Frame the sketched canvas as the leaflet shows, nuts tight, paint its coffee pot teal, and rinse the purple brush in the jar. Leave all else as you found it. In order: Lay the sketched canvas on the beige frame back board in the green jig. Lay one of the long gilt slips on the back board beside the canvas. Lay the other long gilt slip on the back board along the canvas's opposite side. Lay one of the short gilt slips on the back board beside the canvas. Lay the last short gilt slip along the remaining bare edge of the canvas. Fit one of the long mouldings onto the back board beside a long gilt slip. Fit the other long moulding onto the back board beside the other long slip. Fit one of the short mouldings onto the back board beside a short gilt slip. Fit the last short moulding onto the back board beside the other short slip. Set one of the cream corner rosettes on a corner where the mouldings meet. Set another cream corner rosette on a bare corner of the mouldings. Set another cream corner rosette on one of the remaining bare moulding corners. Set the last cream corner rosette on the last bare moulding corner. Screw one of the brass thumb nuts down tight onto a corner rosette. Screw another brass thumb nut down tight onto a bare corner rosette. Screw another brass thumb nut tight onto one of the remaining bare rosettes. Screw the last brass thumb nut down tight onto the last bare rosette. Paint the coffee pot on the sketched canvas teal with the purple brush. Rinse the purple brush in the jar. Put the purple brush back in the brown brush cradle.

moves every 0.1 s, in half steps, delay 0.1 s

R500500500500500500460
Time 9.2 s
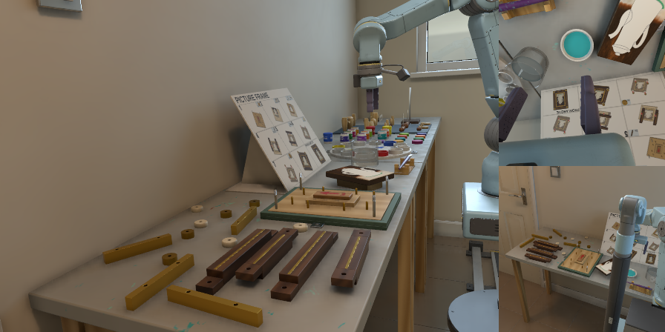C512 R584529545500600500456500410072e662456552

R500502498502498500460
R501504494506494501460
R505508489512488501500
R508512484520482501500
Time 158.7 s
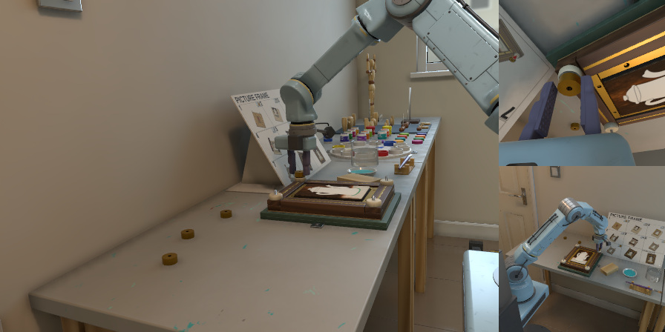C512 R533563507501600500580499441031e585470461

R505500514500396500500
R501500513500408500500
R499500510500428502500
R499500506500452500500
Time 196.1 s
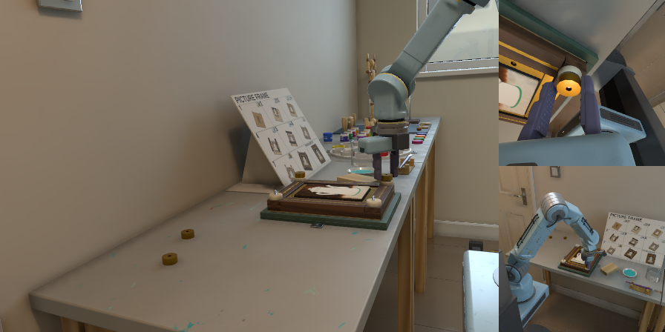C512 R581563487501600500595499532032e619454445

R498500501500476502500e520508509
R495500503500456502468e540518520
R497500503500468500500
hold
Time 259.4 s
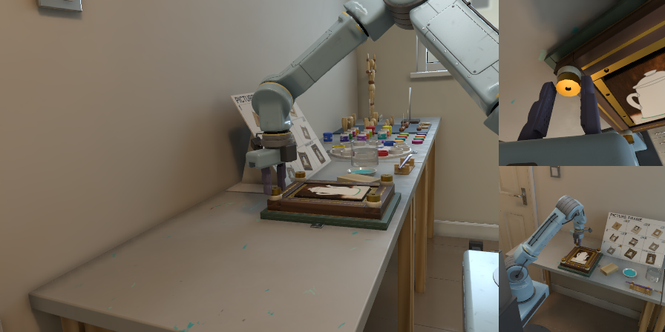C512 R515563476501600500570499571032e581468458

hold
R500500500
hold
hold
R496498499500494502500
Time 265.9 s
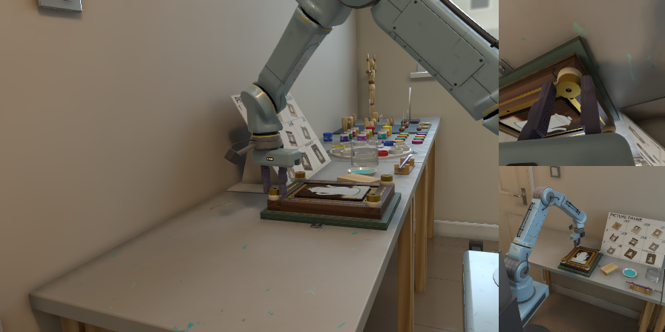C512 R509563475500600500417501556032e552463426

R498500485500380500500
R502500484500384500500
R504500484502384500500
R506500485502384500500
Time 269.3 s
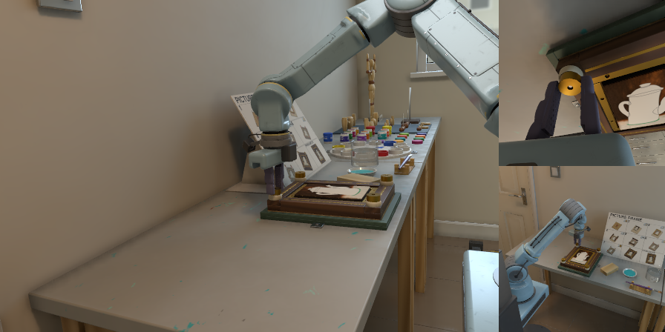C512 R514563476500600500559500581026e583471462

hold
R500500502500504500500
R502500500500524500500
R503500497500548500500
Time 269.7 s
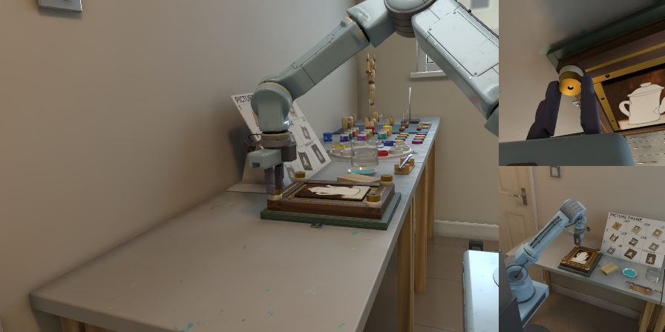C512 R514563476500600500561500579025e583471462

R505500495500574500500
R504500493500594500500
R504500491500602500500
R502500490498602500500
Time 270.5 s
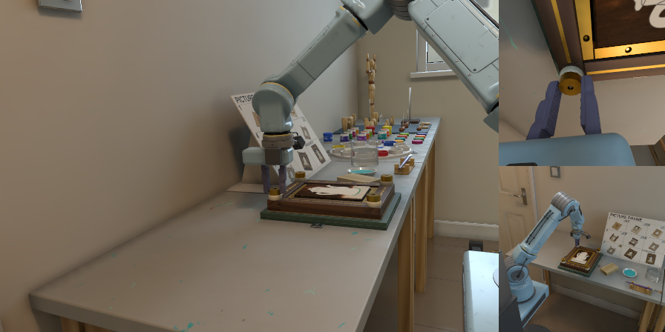C512 R514563472500600500589500455025e578465452

R492502492498608500500
R489502493499612498500
R489502495499610498500
R488502497498612500500
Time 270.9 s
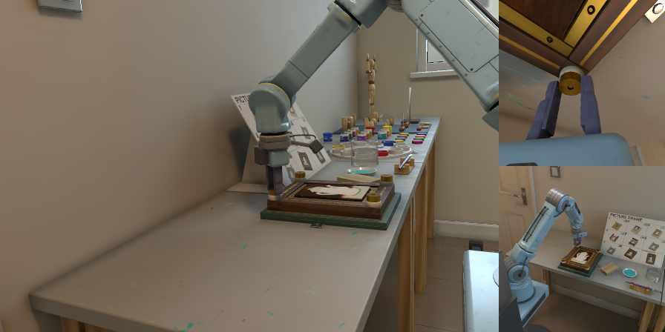C512 R512563470500600500527500404025e572462445

R487502501498612500500
R489502503498612500500
R491502504498612500500
R490504506498614500500e475504483
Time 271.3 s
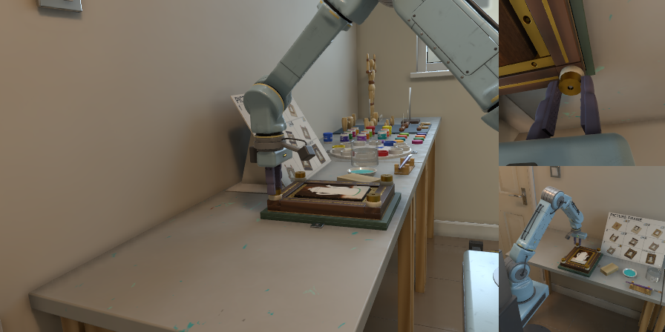C512 R510563471500600501446500416025e566461439

R492504508498614500500
R494504509498610500500
R496504509498612500500
R499504510498614501500
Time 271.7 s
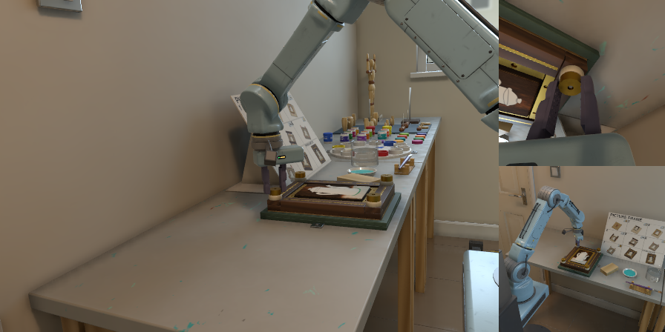C512 R509563473500600501401500485025e560461434

R501504511498612501500
R503504511498614501500
R506506510498612501500
R506506508498612500500
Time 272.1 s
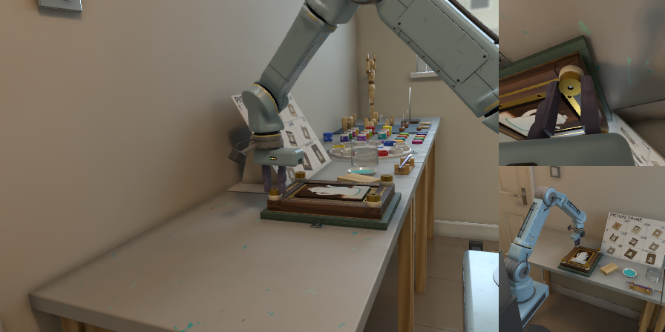C512 R510563475500600500424500565025e555462429

R509506506498612500500
R510506502500614500500e479506476
R510506501500612500500
R511506499500612500500
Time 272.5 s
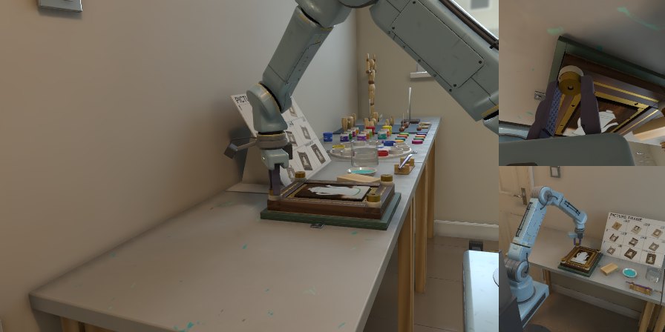C512 R512563476500600500497500600026e550463423

R511506497498604500500
R509506496498584500500
R505504495500552500500
R503504497500526498500
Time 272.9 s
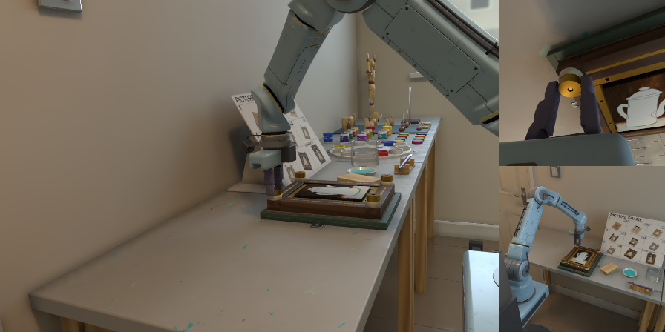C512 R514563476500600500560500580026e546465418

hold
hold
R500504500500500500510
R500504500500500500504
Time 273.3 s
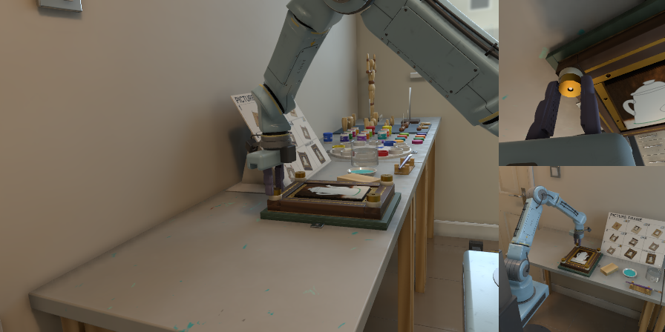C512 R514563476500600500565500576026e545465416

hold
R500498498
R500494498
R500484500
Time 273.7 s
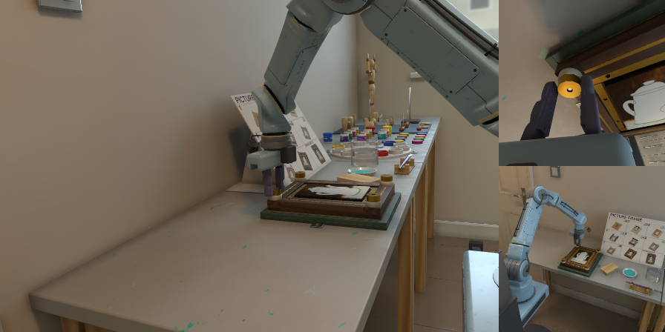C512 R514563476500600500566500575030e545465416

R500476500
R502472500500494500500
R506472501500484500510
R514476503500468500500
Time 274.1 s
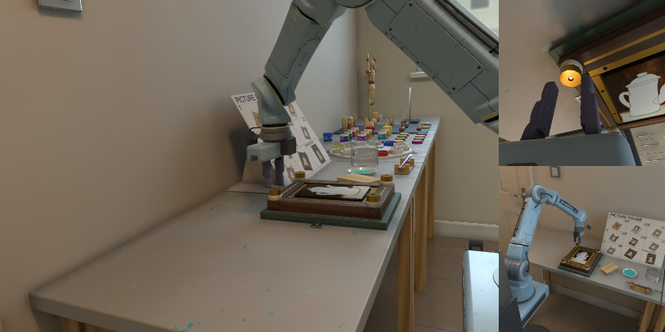C512 R514558476500600501563500578030e546463415

R519482505500454502500
R525486506501440502500
R527490507501432502500
R528490505501426502500
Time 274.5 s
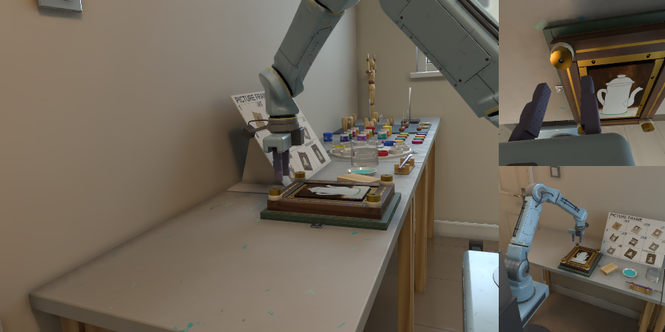C512 R519554477499600501529500596040e553459417

R528490505500428502500
R528490505500428502500
R529492507500428502500
R529492507500428502500
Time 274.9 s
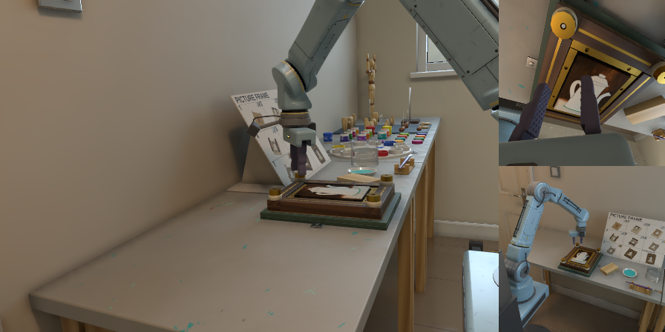C512 R525552478497600499475500597040e562455421

R530490505499426504500
R528490503497428503500
R528490505498428501500
R528492505500428500500e534492519
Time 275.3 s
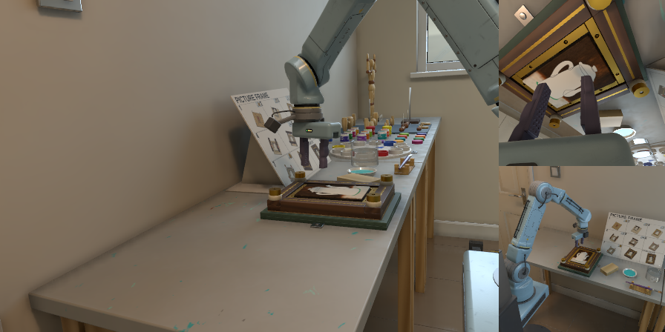C512 R532550479496600496427500568040e570452425

R530492505500428502500e533492517
R530490505498428501500e528494513
R530490505498426500500
R532490506498426500500
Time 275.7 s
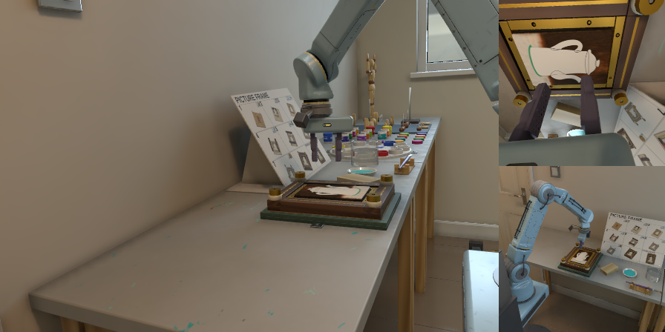C512 R538548480498600493402500520040e576451429

R530492505498426500500
R530492505498428500500
R532490506498426500500
R532490506498426500500
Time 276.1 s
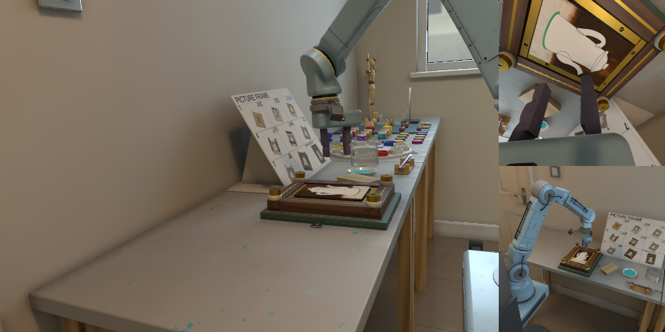C512 R545546481503600491406500465040e582450430

R530492505499428498500
R530492505499426498500
R529492507499426498500
R531490508499426498500
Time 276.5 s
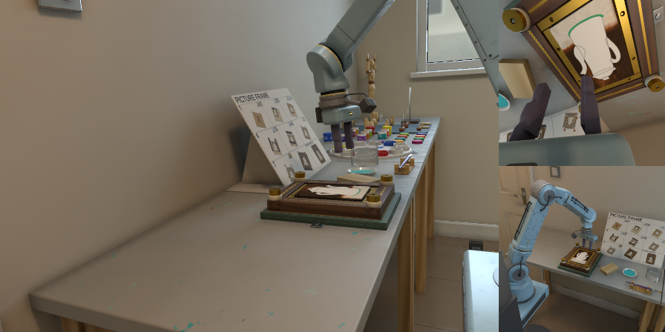C512 R551544483509599493439500421040e586449431

R531490508499428498500
R529490507500428498500
R529492507500428498500
R529492507500428498500
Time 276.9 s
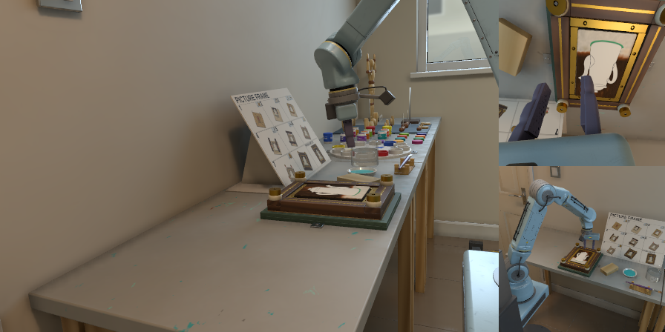C512 R558542484513599499490500400040e590447430

R529490507500426498500
R529490507501428496500
R529490507503426497500
R527492509502428499500
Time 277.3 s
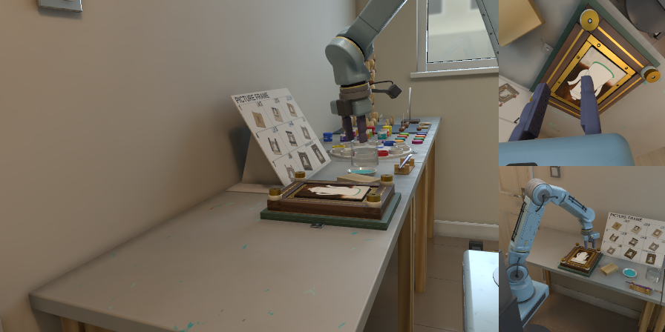C512 R564540486514599507545500410040e595445427

R527492509502428499500
R525492508502434499500
R523492506502442499500
R516494504500460498500
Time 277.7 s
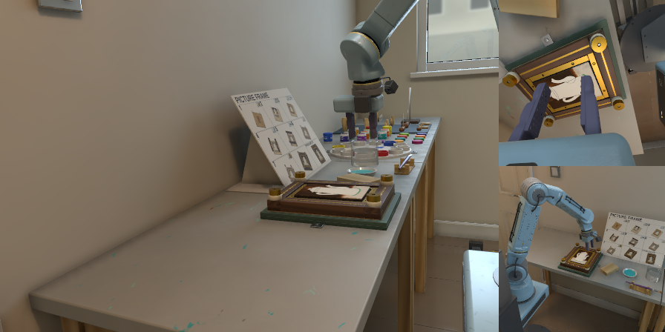C512 R570538488509599514583500444040e600443423

R510496502500474500500
hold
R502500500500496500500
hold
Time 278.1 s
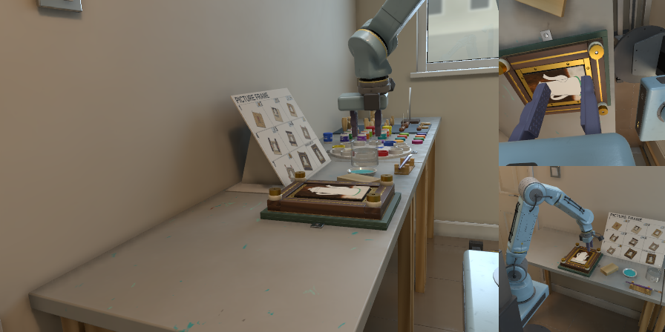C512 R572538488507598516591500459040e602442421

R500500500
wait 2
B500498500
B500492500
B500483500
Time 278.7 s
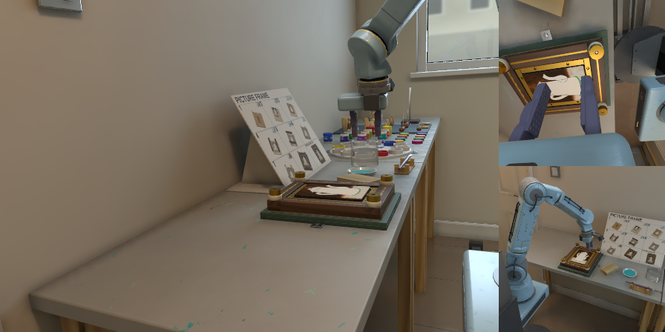C512 R572538488507598516591500459040e602442421

B500474500
B500465500
B499457500
B499451500
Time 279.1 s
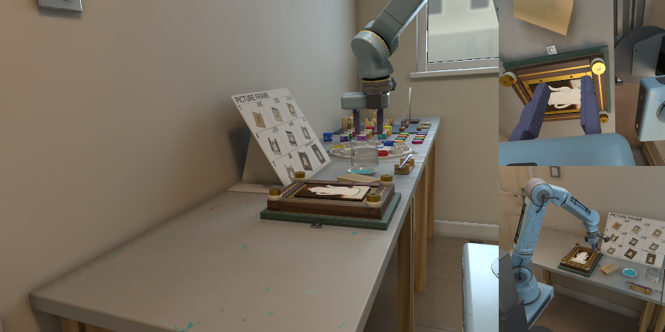C512 R576538498507598516591500459040e606442431

B500445500
B500441499
B499438499
B499434500
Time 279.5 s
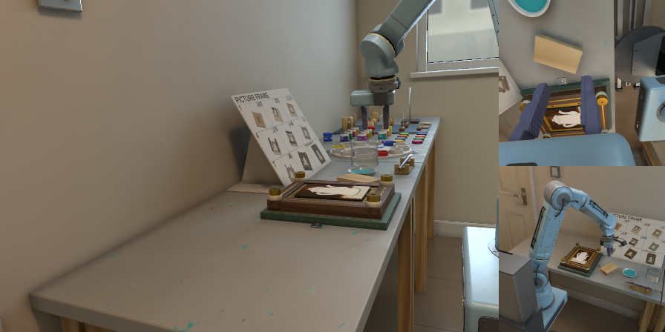C512 R587538519507598516591500459040e617442452

B499434500
B499434500
B500435500
B500439500
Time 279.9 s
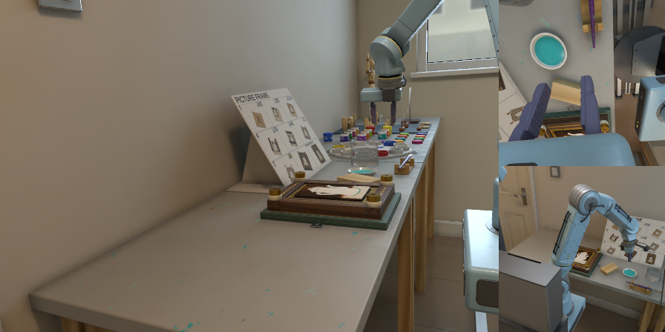C512 R600538545507598516591500459040e630442478

B499444500
B499448500
B500454499
B500460499
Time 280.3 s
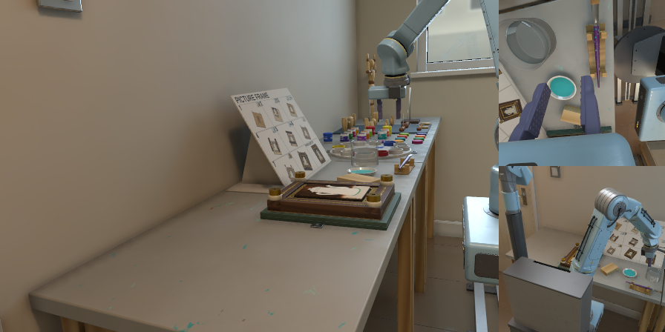C512 R611538568507599516591500459040e641442501

B499469500
B499479500
B500487500
hold
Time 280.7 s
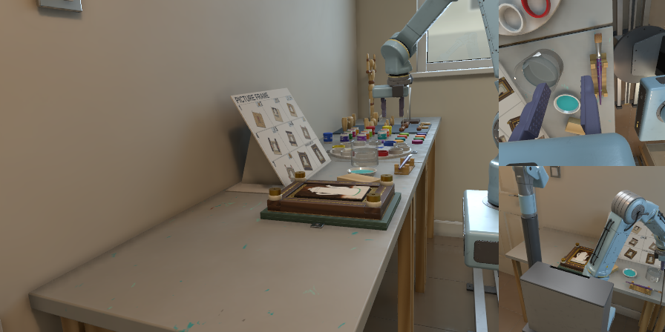C512 R617538581507598516591500459040e647442514

hold
hold
hold
hold
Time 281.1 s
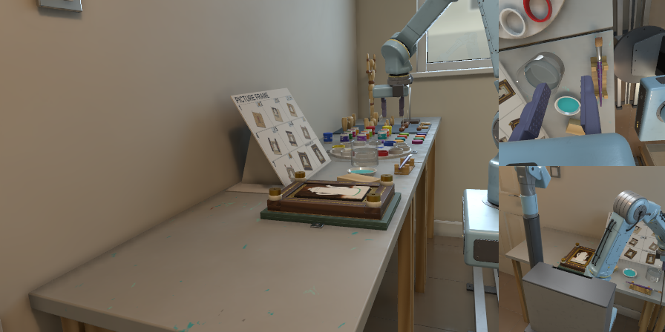C512 R618538582507598516591500459040e648442515

R499500496500508500500
R498500491500518500500
R498500483500536500500
R498500477500552500500
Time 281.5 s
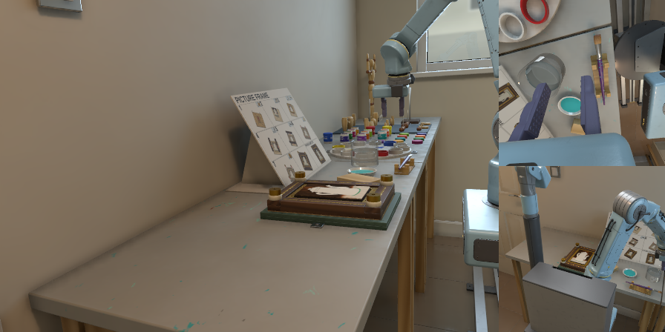C512 R617538580509598515587500450040e647442514

R498500468500564500500
R497500464500572500500
R495500462498576500500
R495502462498578500500
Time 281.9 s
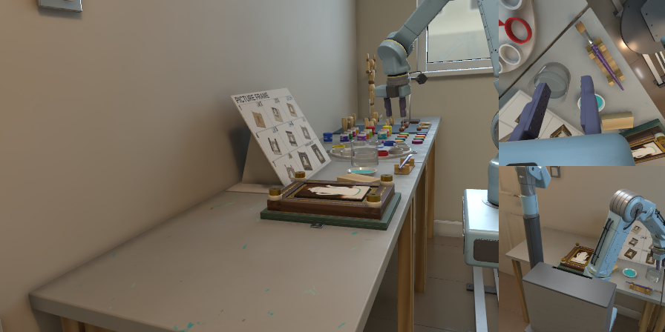C512 R617538573515598509552500415040e645442512

R495502464500578500500
R495500464500578500500
R493500463500578500500
R493500461500578500500
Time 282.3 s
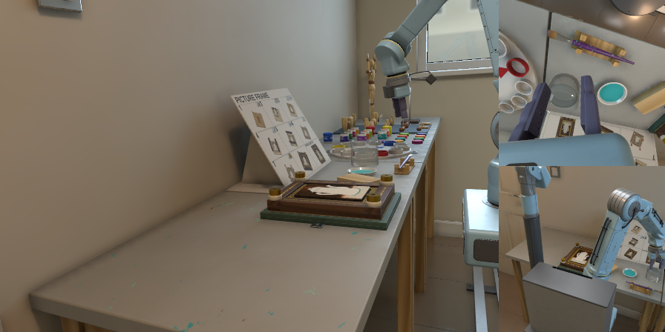C512 R616538565517599499495500400040e643441510

R493500461498576500500
R493500463498576500500
R491500463498578500500
R493500463500578500500
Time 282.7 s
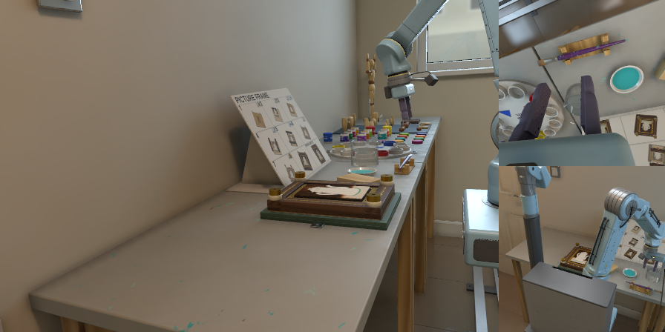C512 R614538557514598489441500420040e643441507

R492500465500576500500
R492500465500576500500
R492500465498576500500
R490500465498576500500
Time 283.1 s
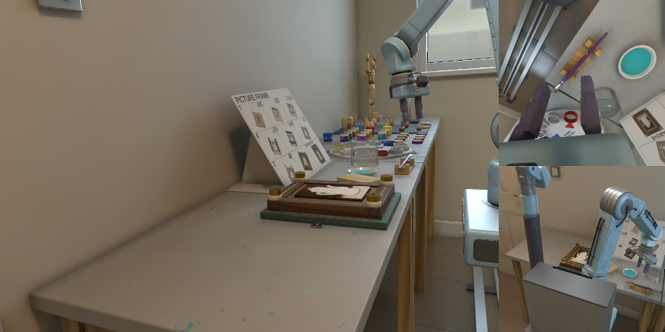C512 R612538549506599484406500466040e645440502

R490500465500576500500
R492500465500578500500
R493500469500570500500
R494500476500560500500
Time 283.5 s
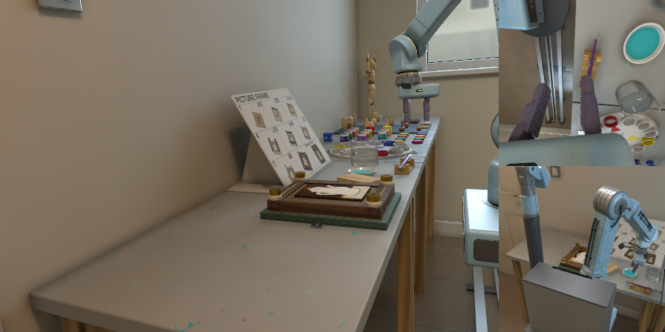C512 R610538541496599483403500523040e647438496

R496500483500540500500
R497500489498526500500
hold
hold
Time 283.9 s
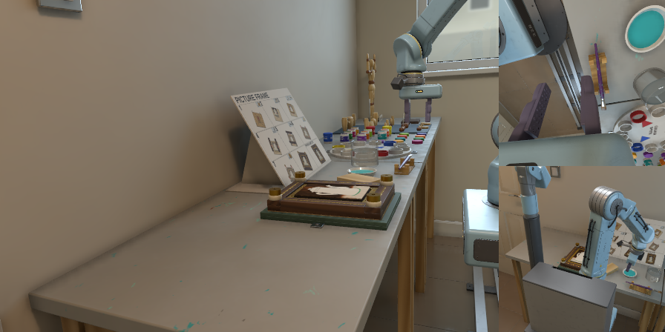C512 R609538538492598485413500549040e649438492

R500500500
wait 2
R500504506504500499480
R503510513511500497500
R504522524519500490500
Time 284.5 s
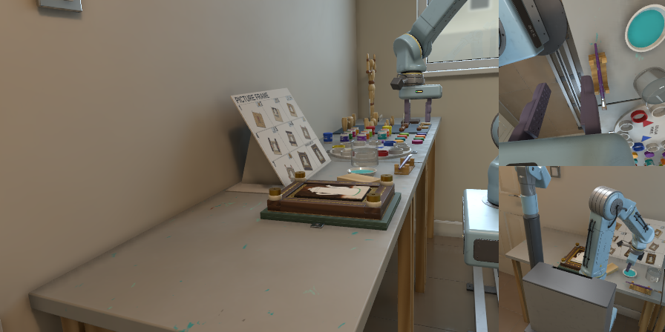C512 R609538539492599486413500549039e649438492

R506530534527502484500
R505536545534502480500
R506540549538500479500
R506540549538500479500
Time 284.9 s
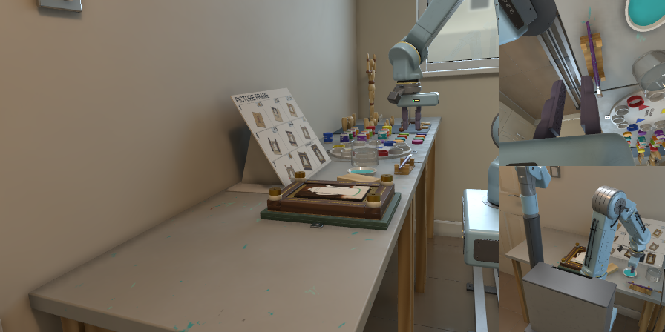C512 R611544546503600505413500549020e646438496

R507536547538500481500
R505536545536500480500e442514525
R506538543534500482500e430518524
R506540541531500483500
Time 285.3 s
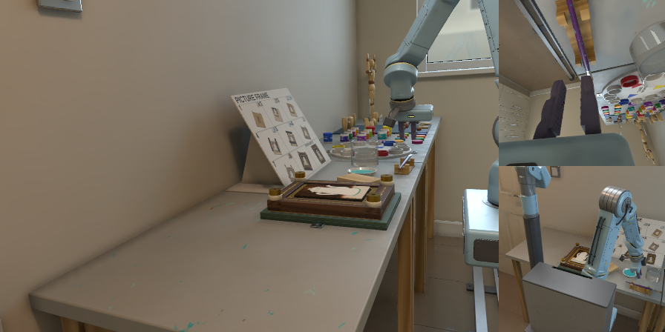C512 R612553556517593531413500549020e637441503

R505546530521500491500
R506552518512500495500
R508548510
R505542505
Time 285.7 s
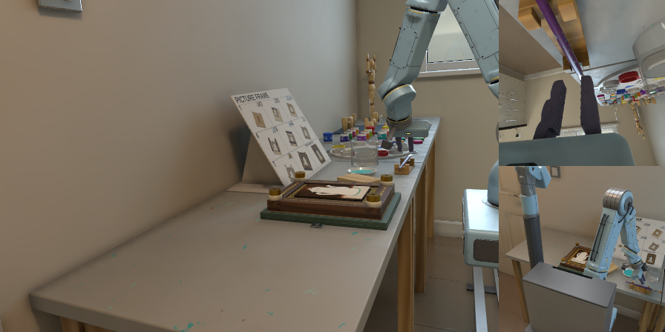C512 R613563562525586545412500548020e622446509

R505536503
R503528503
R506518501
R506512500
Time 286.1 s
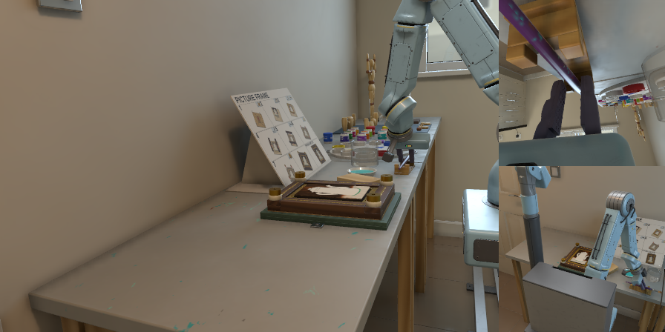C512 R614571563525585546413500548020e614451514

R502506500
R500502500500500500480
hold
hold
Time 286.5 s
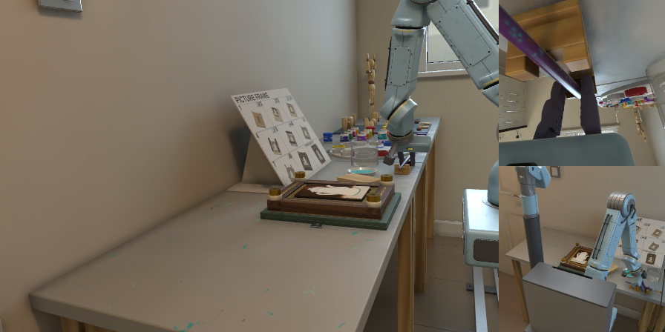C512 R615573563525585546413500548017e612452515

hold
hold
hold
hold
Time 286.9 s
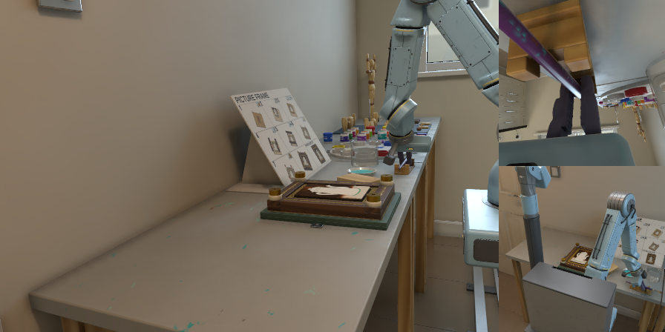C512 R615572563525585546412500548010e612452515

hold
R500492500
R500484500
R500468500
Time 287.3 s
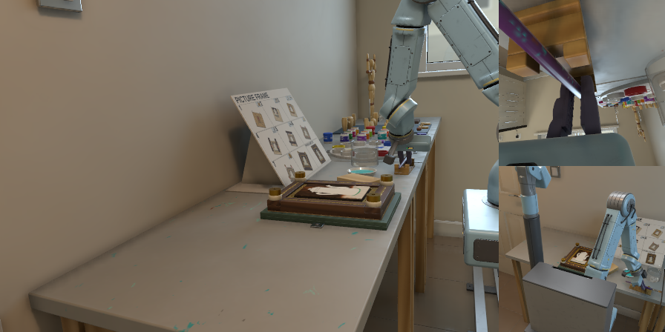C512 R615571563525585546412500548009e613452514

R500456500
R496446499495500503500
R488446497488500505500
R481456493481500510500
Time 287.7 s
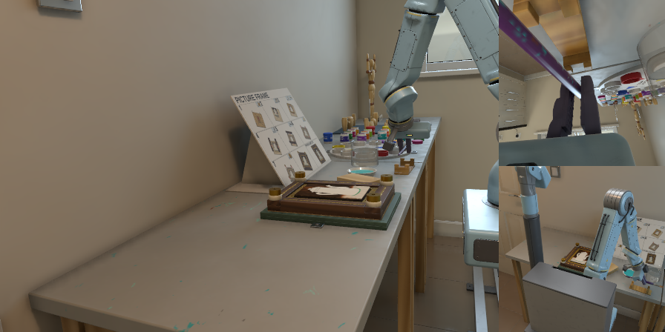C512 R614561563524587544413500549009e622446509

R474466489474500514500
R470474488469498517500
R466478487466498520500
R462480486464498522500
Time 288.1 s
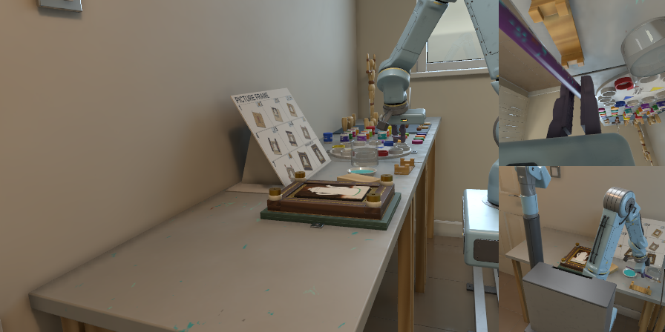C512 R608554561514596526412500548009e633442507

R457478483457496522500
R453476482453496523500
R451474481452498527500e516510543
R449470481450498527500
